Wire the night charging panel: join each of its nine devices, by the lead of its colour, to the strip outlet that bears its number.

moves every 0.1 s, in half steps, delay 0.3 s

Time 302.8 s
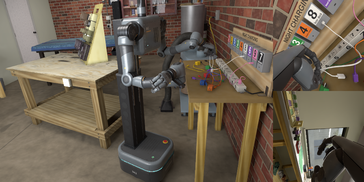C522 R509592469415550482492453412016t517524607i526569609m506544575r487540567e482601549 L648600649520594528402518508000t517461607i524452608m506455564r486457556e556593697

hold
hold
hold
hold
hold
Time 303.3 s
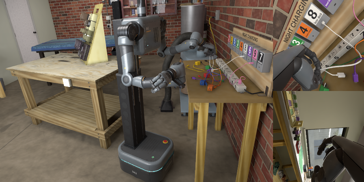C522 R509592469415550482492453412016t517524607i526569609m506544575r487540567e482601549 L648600649520594528402518508000t517461607i524452608m506455564r486457556e556593697

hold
L502500504
L502500508
L502502514
L504502518
L507502523e493490517
L508502530
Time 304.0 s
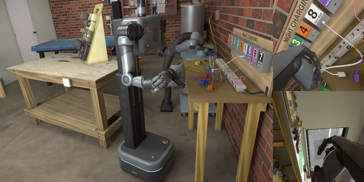C522 R509592469415550482492453412016t517524607i526569609m506544575r487540567e482601549 L648600650520594528402518508000t517461607i524452608m506455564r486457556e555593697

L509506531
L507508528
L504510522
L502512514
L502512504
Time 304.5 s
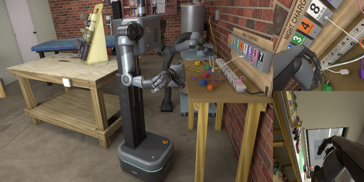C522 R509592469415550482492453412016t517524607i526569609m506544575r487540567e482601549 L650601656520594528402518508000t517461607i524452608m506455564r486457556e553591701

L501512493498500501500
L498510483
L495508476498500501500
L494504470498500501500
L495502467496500502500
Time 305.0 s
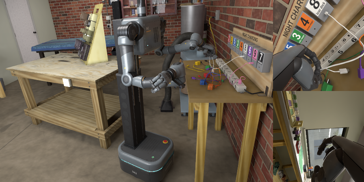C522 R509592469415550482492453412016t517524607i526569609m506544575r487540567e482601549 L651605659520594527402518508000t517461607i524452608m506455564r486457556e551591701

L494506465
L494508465496500502500
L496510464496500502500
L496514464495500504500
L497516466495500504500
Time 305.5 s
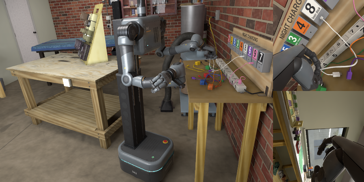C522 R509592469415550482492453412016t517524607i526569609m506544575r487540567e482601549 L649606651519595526402517508000t517461607i524452608m506455564r486457556e553593698

L497518466495500503500
L497520466495500503500
L496520469495500503500e507506488
L497520470495500503500
L498524472
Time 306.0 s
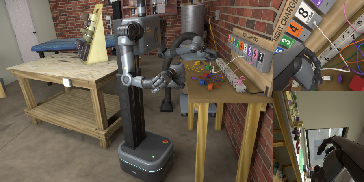C522 R509592469415550482492453412016t517524607i526569609m506544575r487540567e482601549 L648610641516596522401515507000t517461607i524452608m506455564r486457556e555595692

L497526475496500502500
L498526477495500503500
L498524477495500503500
L499522480496500502500
L499518485496500502500
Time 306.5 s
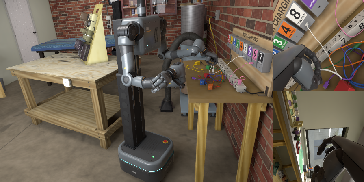C522 R509592469415550482492453412016t517524607i526569609m506544575r487540567e482601549 L648617633514597518401513506000t517461607i524452608m506455564r486457556e556597688

L498516487
L499510489498500501500
L499506494498500501500
hold
hold
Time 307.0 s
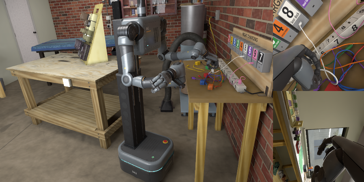C522 R509592469415550482492453412016t517524607i526569609m506544575r487540567e482601549 L647622628512598514401511506000t517461607i524452608m506455564r486457556e556599685

hold
hold
hold
hold
hold
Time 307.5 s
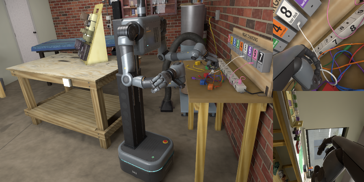C522 R509592469415550482492453412016t517524607i526569609m506544575r487540567e482601549 L647623627511598514401511506000t517461607i524452608m506455564r486457556e556599685

hold
hold
L502500504
L503500507
L504500513
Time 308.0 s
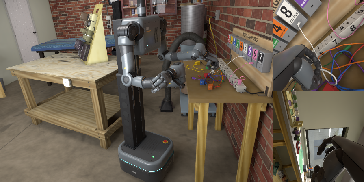C522 R509592469415550482492453412016t517524607i526569609m506544575r487540567e482601549 L647623627511598514401511506000t517461607i524452608m506455564r486457556e556599685

L505500520
L507500528
L508500534
L509500538
L511500541
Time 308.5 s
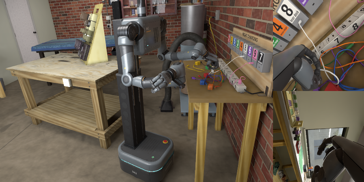C522 R509592469415550482492453412016t517524607i526569609m506544575r487540567e482601549 L648623630511598514401511506000t517461607i524452608m506455564r486457556e555598686

L512500543
L511500546e493486528
L509500547
L508500549
L506500550500498500500
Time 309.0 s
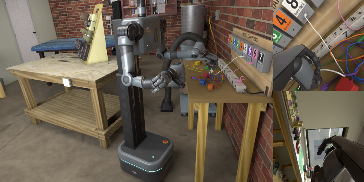C522 R509592469415550482492453412016t517524607i526569609m506544575r487540567e482601549 L651623640511598514401511506000t517461607i524452608m506455564r486457556e553596692

L505500551
L505500551500498500500
L503500552
L501500553500496500500
L498500552
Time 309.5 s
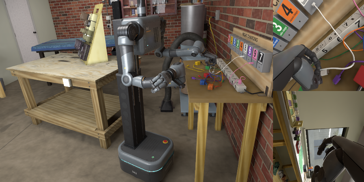C522 R509592469415550482492453412016t517524607i526569609m506544575r487540567e482601549 L653623654511598514401511505000t517461607i524452608m506455564r486457556e550593699

L493500550500496500500
L488500548500496500500
L482500544500494500500
L477500540
L473500531500496500500
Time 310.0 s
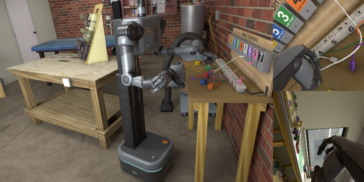C522 R509592469415550482492453412016t517524607i526569609m506544575r487540567e482601549 L653623668511598514401510502000t517461607i524452608m506455564r486457556e544589704

L471500523e469486513
L469500513501498502500
L470500506501498502500
L470500499
L471500494
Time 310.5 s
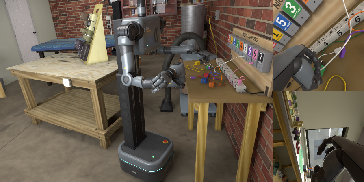C522 R509592469415550482492453412016t517524607i526569609m506544575r487540567e482601549 L646623677510598514401511498000t517461607i524452608m506455564r486457556e535586707

L474500493
L480500496
L488500497
L493502499
L496502500
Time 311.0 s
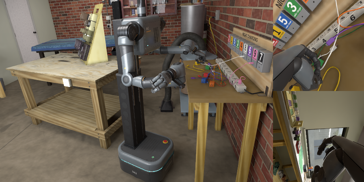C522 R509592469415550482492453412016t517524607i526569609m506544575r487540567e482601549 L638623677509598515401510497000t517461607i524452608m506455564r486457556e527584707

hold
hold
hold
hold
hold
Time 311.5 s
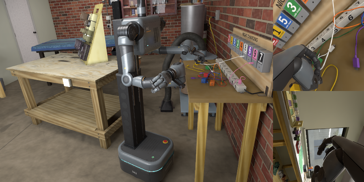C522 R509592469415550482492453412016t517524607i526569609m506544575r487540567e482601549 L636623676509598515401510497000t517461607i524452608m506455564r486457556e526584707

hold
hold
hold
hold
L499500498
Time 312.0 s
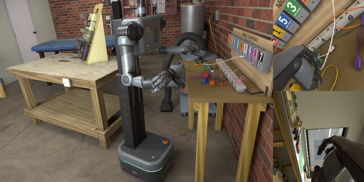C522 R509592469415550482492453412016t517524607i526569609m506544575r487540567e482601549 L636623676509598515401510497000t517461607i524452608m506455564r486457556e526584707

L496500495500498500500
L491500491499494498500
L488502488499492498500
L485502483500490500500
L481504480500488500500
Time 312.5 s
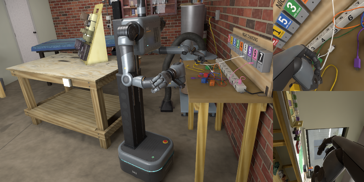C522 R509592469415550482492453412016t517524607i526569609m506544575r487540567e482601549 L636623676509598515401510497000t517461607i524452608m506455564r486457556e526584707

L478506477500486500500
L476506474500486500500
L475506472500484500500
L476506474503484501500
L478508473501484502500e498512477
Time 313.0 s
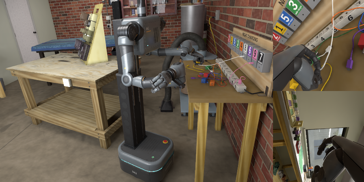C522 R509592469415550482492453412016t517524607i526569609m506544575r487540567e482601549 L631625671508598515402510485000t517461607i524452608m506455564r486457556e523588699

L481510474500482500500
L481510474500482500500
L481510474500484500500e506510486
L483510475500486500500e514506498
L488508479500486500500e513506496
